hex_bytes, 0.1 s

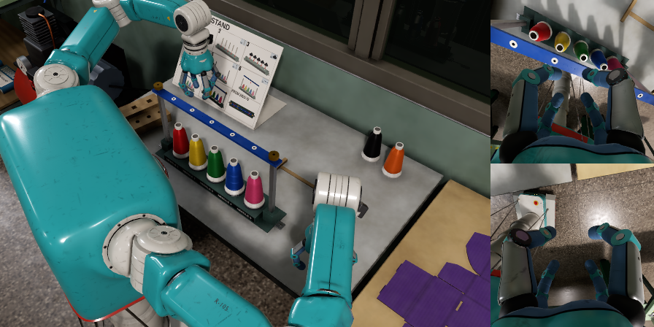R 139 794 482, -1 100 -1, -9 -1 -100, 59, tips 0 -36 123, 36 0 122, 0 36 123, -36 0 123. L -129 780 1020, 1 100 0, 89 -1 46, 40, tips 0 27 123, 27 0 123, 0 -27 123, -26 0 123. Base. Camera 1116, -1 72 69, 100 1 0

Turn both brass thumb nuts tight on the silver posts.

80080080080080080088480080080080080080080080080080080080091179B8217F88097DBAE1800800800800800800800800800800800800800800800
